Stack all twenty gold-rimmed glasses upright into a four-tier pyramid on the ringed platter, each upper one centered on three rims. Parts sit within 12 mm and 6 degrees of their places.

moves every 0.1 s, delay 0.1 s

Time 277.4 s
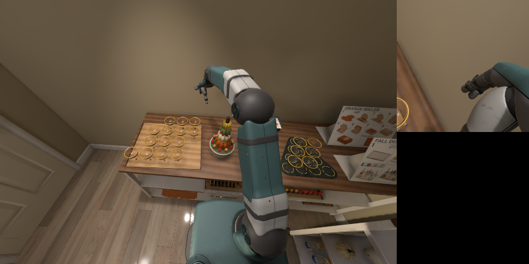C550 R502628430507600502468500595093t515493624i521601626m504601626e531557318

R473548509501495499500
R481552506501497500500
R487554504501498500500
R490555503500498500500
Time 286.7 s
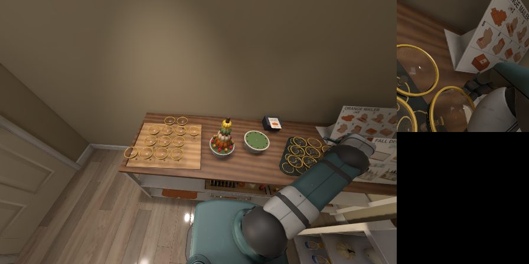C550 R707680363505600493578500563076t515503625i521594626m504592625e615594302

R500511500
R499514500
R499512500
R499507500
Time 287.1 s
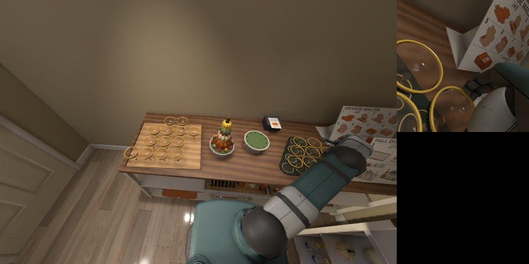C550 R707685363505600493578501563076t515503625i521594626m504592625e615598302

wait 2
Rt501514501i498491501m501494500
Rt500505500i499497500m500498500
Rt500499500i500501500m500501500
Rt500497500i501503500m500503500
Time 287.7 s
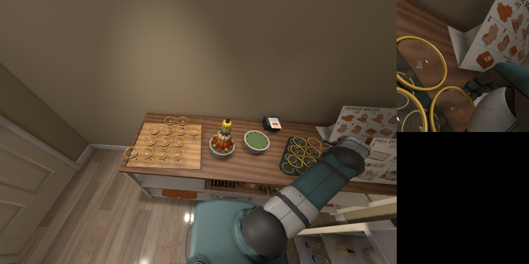C550 R707685363505600493578500563078t515501624i521595626m504593625e615598302

R500501500t500495500i500505500m500505500
Rt500489499i500508499m500511500
Rt500491499i500506499m500509500
hold
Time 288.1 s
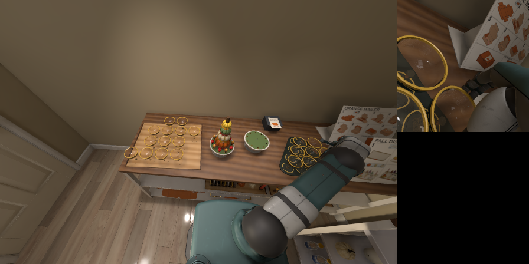C550 R707686363505600493578500563096t515491624i521602625m504602626e615598302

Rt500499500i500501500
hold
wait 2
R499486500
R498471501
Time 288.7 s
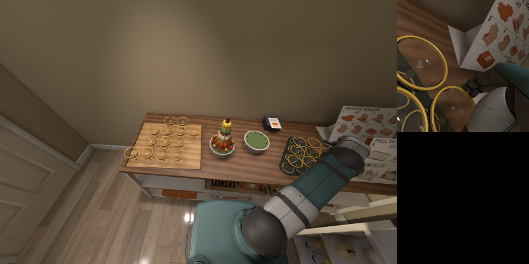C550 R706684363505600493578501563096t515490624i521603625m504604625e615596302

R494456502
R488450502500499500500
R480449504500498500500
R473452505500498500500
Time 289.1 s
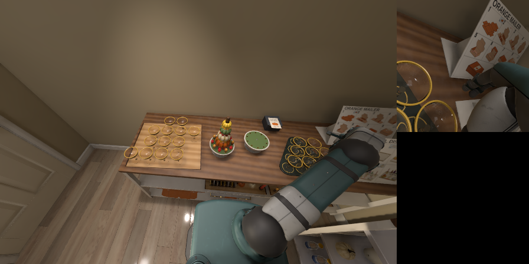C550 R701664364506600494577500564096t515490624i521603625m504604625e610580301

R466457507501498501500
R460464509501497501500
R454472511500496501500
R450478512500495501500
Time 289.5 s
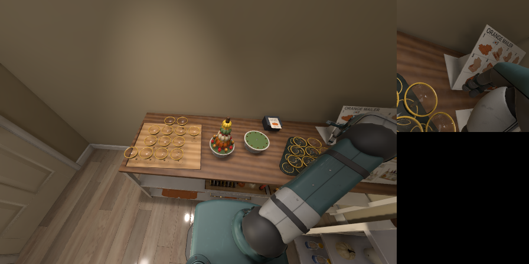C550 R682647368505600496573499569096t515490624i521603625m504604625e598562298

R449482512500495501500
R447484512500495502500
R446485513501494502500
R446485513501494501500
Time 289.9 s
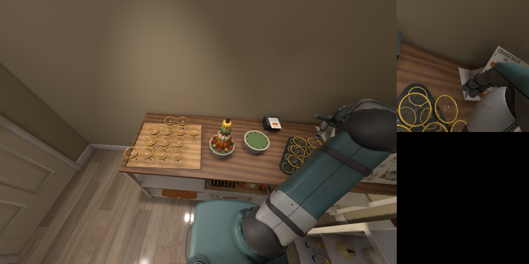C550 R659640373505600497567499574096t515490624i521603625m504604625e585550295

R447485513501494501500
R447485513500493502500
R447486513500493502500
R446486513500493502500
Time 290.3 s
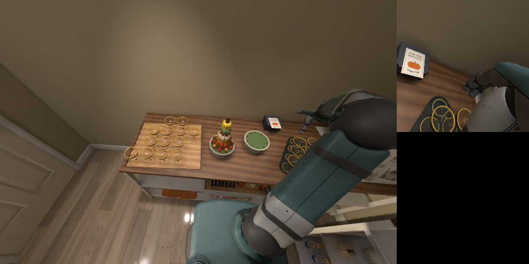C550 R640634377504600498560499580096t515490624i521603625m504604625e573542292

R446485513501493502500
R446485513501492501500
R446485513500492501500
R446485513500492502500
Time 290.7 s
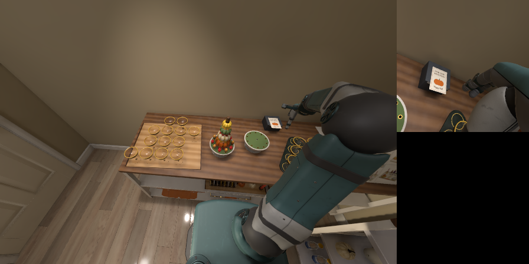C550 R617628382502600500550499587096t515490624i521603625m504604625e563537287

R446485514500491502500
R445485513500491501500
R445485513501491502500
R445485513501491502500
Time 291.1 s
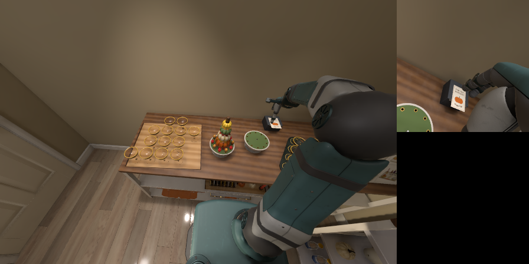C550 R594621387500600501538499592096t515490624i521603625m504604625e555534283

R446485513500491502500
R446485513500490502500
R445485513500490502500
R445485513501491502500
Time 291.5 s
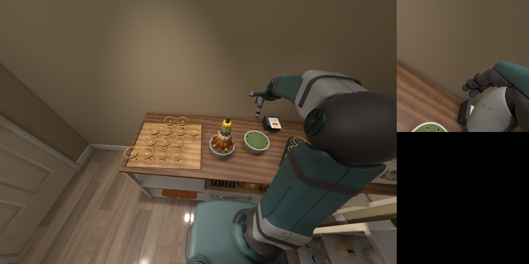C550 R571615392498600500525500597096t515490624i521603625m504604625e550533281

R445485513501491502500
R445485512500490501500
R444485512500490501500
R444486512500491502500
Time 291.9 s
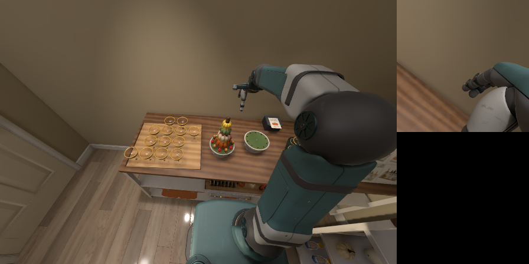C550 R549608396497600501510500599096t515490624i521603625m504604625e546533282

R445485512500492502500
R445485512500491502500
R445485512500491502500
R445488512500492502500
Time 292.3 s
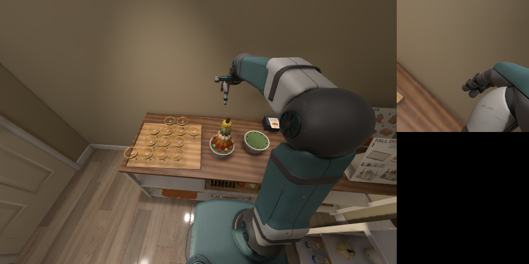C550 R526601401495600500497500600096t515490624i521603625m504604625e542535286

R445497512500492502500
R447509511500492502500
R455525509500494501500
R464539507501495501500
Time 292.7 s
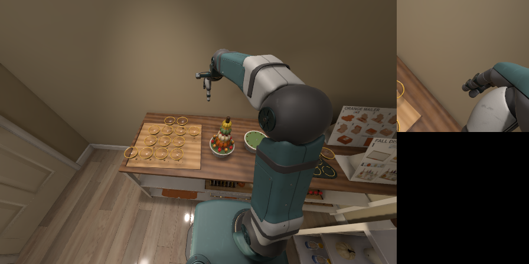C550 R505605406493600498486501599096t515490624i521603625m504604625e536538294

R472548505501497501500
R479552504500498501500
R485554503500498501500
R488554502
